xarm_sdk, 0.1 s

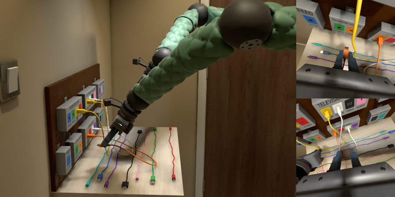R 874 -27 1029, 60 -7 -79, -11 -99 0, 27. L 959 138 906, 60 -1 -80, -2 -100 0, 16. Base. Camera 759 1258 1300, 4 -98 -20, -100 -4 0
right.set_servo_cartesian([874.3, -26.8, 1029.1, -179.7, -37.4, -6.7])
right.set_gripper_position(207)
left.set_servo_cartesian([959.1, 137.9, 905.7, 179.8, -36.9, -0.8])
left.set_gripper_position(122)
base.move(0.0, 0.0, 0.0)

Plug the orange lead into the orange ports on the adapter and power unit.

right.set_servo_cartesian([871.0, -48.5, 1034.1, -179.8, -36.8, -9.2])
left.set_servo_cartesian([986.2, 129.1, 900.7, 179.8, -37.0, -0.8])
left.set_gripper_position(0)
base.move(0.0, 0.0, 0.1)
